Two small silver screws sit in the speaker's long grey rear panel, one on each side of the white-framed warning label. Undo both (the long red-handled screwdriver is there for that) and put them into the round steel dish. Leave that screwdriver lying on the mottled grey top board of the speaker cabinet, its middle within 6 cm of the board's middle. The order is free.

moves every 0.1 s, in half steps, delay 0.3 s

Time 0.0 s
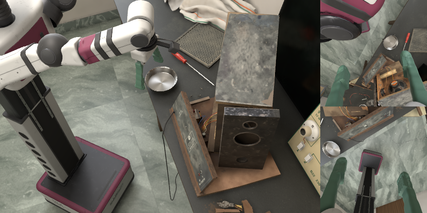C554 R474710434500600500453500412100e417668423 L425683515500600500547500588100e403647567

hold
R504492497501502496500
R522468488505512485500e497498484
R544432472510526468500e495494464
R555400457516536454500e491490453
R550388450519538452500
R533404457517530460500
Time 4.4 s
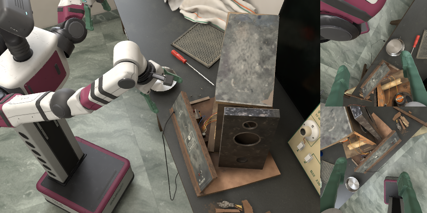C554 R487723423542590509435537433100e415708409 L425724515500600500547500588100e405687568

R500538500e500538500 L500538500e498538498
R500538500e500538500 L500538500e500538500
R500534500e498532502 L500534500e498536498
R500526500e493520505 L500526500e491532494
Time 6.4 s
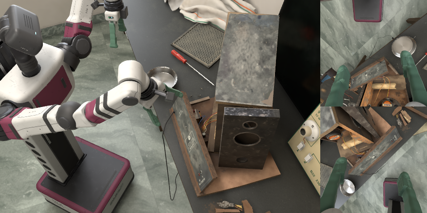C554 R487740423542590509435537434100e414724410 L443743508496597477513523596100e414709568

L659606546466388537500
L648630576472384538500e528602531
L628648606479384539500e508600533
L597658628485388537500
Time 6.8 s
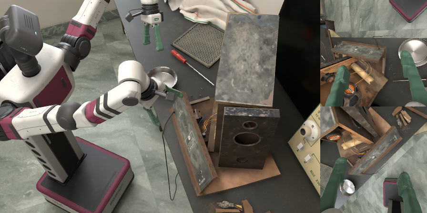C554 R487740423542590509435537434100e414724410 L476758509501586449441542569100e428723571

L565660641490396532500
L533650642495406527500
L506630633498420525500
L490600610501438518500
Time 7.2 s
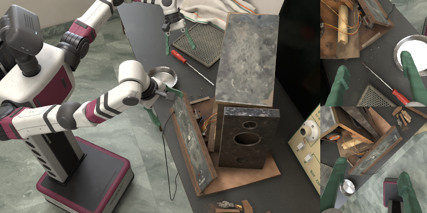C554 R487740423542590509435537433100e414724410 L501791533523581445403522492100e431746578

L486568578504458511500
L492536542503476508500
L497512515
hold
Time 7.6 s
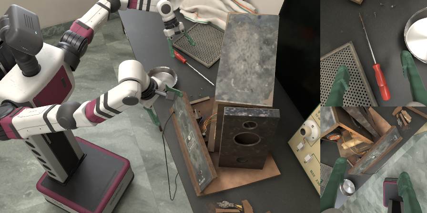C554 R487740423542590509435537433100e414723410 L501817560535584459419505442100e424759583

hold
hold
L500508498502500500460
L502516498502500500460
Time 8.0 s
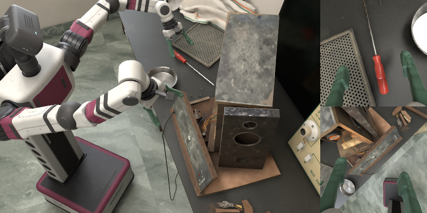C554 R487740423542590509435537434100e414724410 L501820563536586462423504436100e423760583

L503516495500500500460
L503516495
L503516495
L502518498500502498460
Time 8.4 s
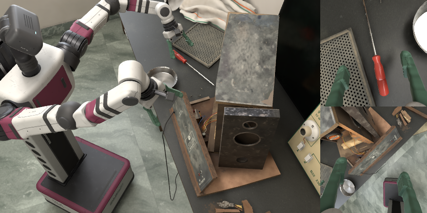C554 R487740423542590509435537434100e414724410 L501822563536586463423505436100e423762583

L502518498500502498460
L502518498500500500460
L502518498502500500460
L503520495
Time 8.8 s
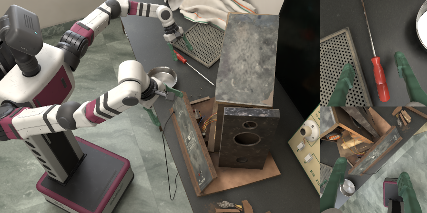C554 R487740423542590509435537433100e414723410 L501826562536585462422505437076e423767582

L503522495500500500500
L503524495
L505526495
L503524495
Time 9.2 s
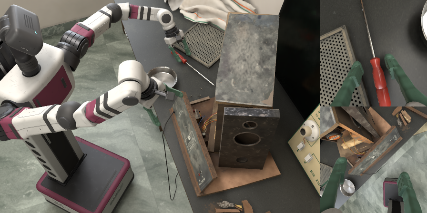C554 R487740423542590509435537433100e414723410 L502831561536586463422505437040e424772581

L502512498
L500504500
hold
L500504500500500500469
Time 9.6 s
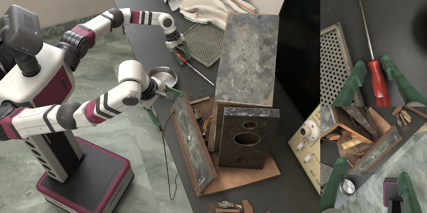C554 R487740423542590509435537433100e414724410 L503835560536586463422505437031e425777579

hold
hold
hold
hold
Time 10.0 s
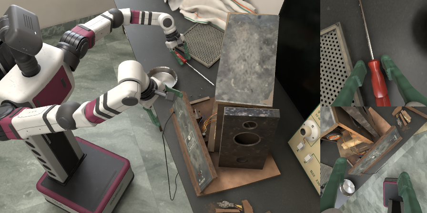C554 R487740423542590509435537433100e414724410 L503835560536586463422505437031e425777579

hold
hold
hold
hold
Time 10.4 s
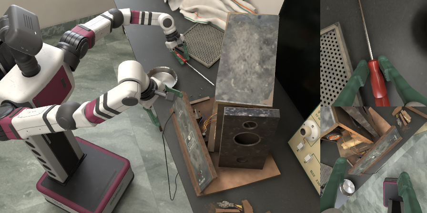C554 R487740423542590509435537434100e414724410 L503836560536586462422505437020e425777579

hold
R500500498508508501460 L497472507
R497500496517516503460 L491444508500500500500
R492498491523522504460 L483428487495504505500
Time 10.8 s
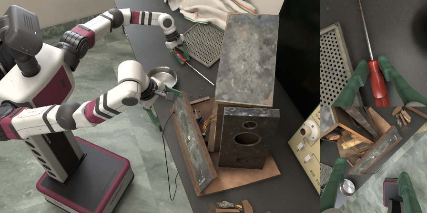C554 R487740423542590509435537434100e414724410 L503836560536586463422505437019e425777579

R490494488527528503500 L479424461487506508500
R490496488531532504460 L475434433480510512500
R490496490534534506465 L473446411474514515500
R492496489534536508500 L474450405473516517500
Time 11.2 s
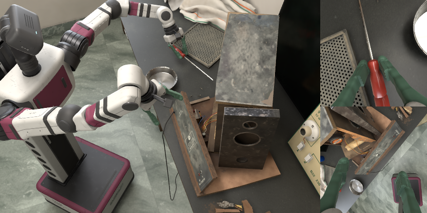C554 R486740422542589515426544449089e414725407 L500824559533585460421502438019e423767582

R492494487536536510500 L472450404473516519500
R489492486536538510500 L464448405475516519500
R487492486534538510500 L459444408477518519500
R485492484534538510500 L454442415477520520500
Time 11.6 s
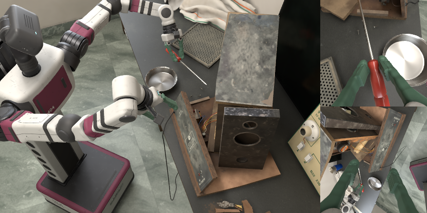C554 R484739419543586526414548483053e414728401 L495811540519580442417482448019e425761582

R485492484534540510500 L448444418480520522500
R487492484533542512500 L443444423484522523500
R487490486533542514500 L437442426486524525500
R487490484533542514500 L430444432490524524500
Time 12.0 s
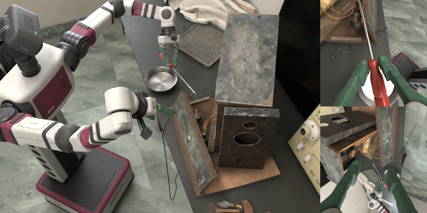C554 R481737416547581536412541522050e413733395 L485799520499570429415462464019e429763580

R487490484533542514500 L427446434495524525500
R485490484533542512500 L426450432501522526500
R485490484533544512500 L434456427508518523500
R487492484533544514500 L452466415512508520500
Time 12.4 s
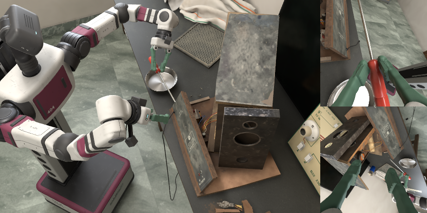C554 R478735413551576540421522558050e411737390 L471787504474562426419444482019e435768575

R489490484531544513500 L474474403513496516500
R489492484531544513500 L497478395511484514500
R487490484530542511500 L513478394508474513500
R487490486530542511500 L521476394504470511500
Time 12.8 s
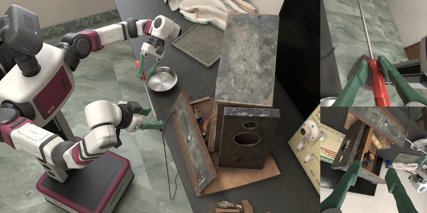C554 R475732409557572540445498583050e409741385 L458779487457561433428432485019e447778562

R487490486530544511500 L525472396500468512500
R487490486530544509500 L528470397497466515500
R489490486530542507500 L528468397497464517500
R489490484530540507500 L528464397497466519500
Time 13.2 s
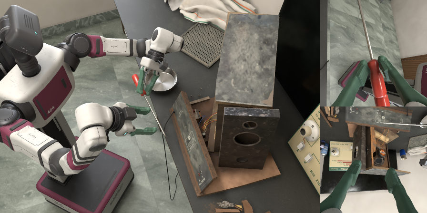C554 R473730406564568536476474593050e407743381 L461774464463561430440427468019e458785537

R488490482529540505500 L528462397496466521500
R488490482531542504500 L526464398496466521500
R487490482531542504500 L524464400498464521500
R486492480529540503500 L524462400500464522500
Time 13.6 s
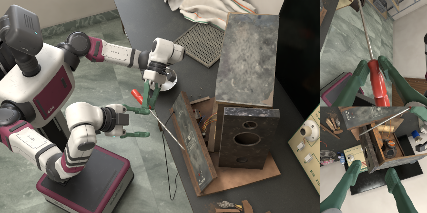C554 R470728402571564529508452587050e405745378 L467767441474556421460419456019e462784516

R484492479531540500500 L524462400500464524500
R483494477531540502500 L524464400500462524500
R483494475531540502500 L522466400502460524500
R481496473533540500500 L525466404507458525500
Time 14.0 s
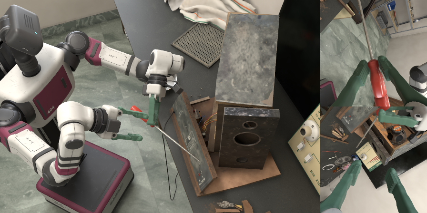C554 R467726398578560519534434567050e402747375 L472759419485552416487415449019e462779498

R479498473533538500500 L526466410509456525500
R481500473529536503500 L531466425510454523500
R481500475525532503500 L534468445512454518500
R485500483518524501500 L533472467511460514500
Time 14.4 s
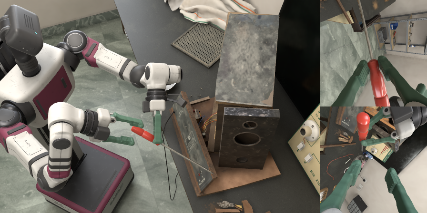C554 R464725392582557509551421535050e399747371 L477751397499554416520418447019e459767481

R490500490514516499500 L525476483508470511500
R495500495508508501500 L515486493505484505500
L508496501
hold
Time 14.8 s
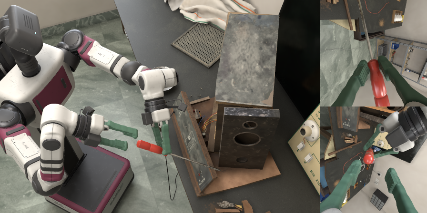C554 R460726387583556501556418509050e395747368 L483745386516563424546427450019e455749471

hold
hold
L498498500
hold
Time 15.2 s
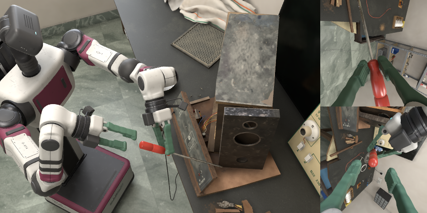C554 R460726386582557500557418506050e395747367 L485744386519564425550428451019e454745470

R500500502 L498498500
L498498500
hold
hold
R516510501498500502494
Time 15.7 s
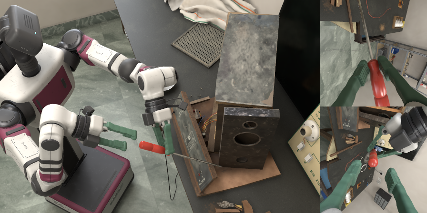C554 R460726387582557500557418506050e395747368 L485744386519564425550428451019e454745470

R535524500498502502500
R543530500
R545530500
R540528499500500500500
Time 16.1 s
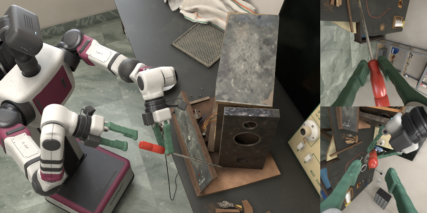C554 R461727387582557500557418506050e396748368 L484744386519564425549428451019e453745470

R535526500
R518514501
R504504501
hold
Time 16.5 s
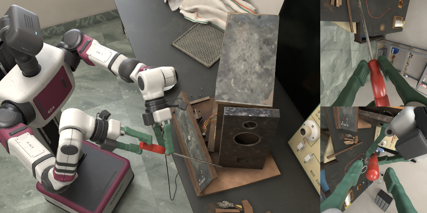C554 R471733386581558499558419506044e400753372 L485744386519564425550428451019e454745470

R498498500500500500460
R500498500500500500460
R500498500500500500460
hold
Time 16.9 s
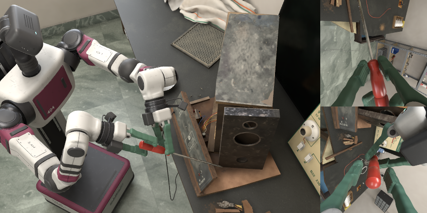C554 R473735387581558499558419506044e401755373 L485744386519564425550428451019e454745470

R498500500500500500460
hold
hold
hold
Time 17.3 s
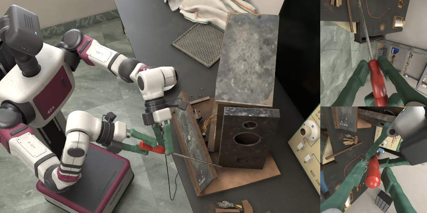C554 R473735386581558499558419506028e401754373 L485744386519564425550428451019e454745470

hold
hold
hold
hold
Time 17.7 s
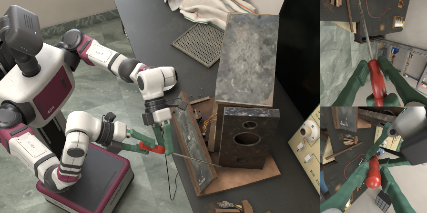C554 R473735386581558500558419506021e401755373 L485744386519564425549428451019e454745470

L498500500500498500529
hold
L500500500500500500500
hold
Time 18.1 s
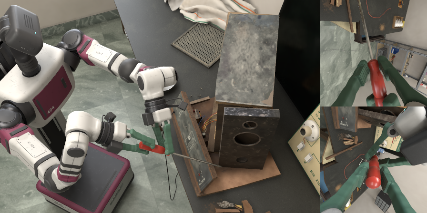C554 R473735386581558500558419506021e401755373 L485744386519564425550428451019e454745470

hold
hold
hold
hold
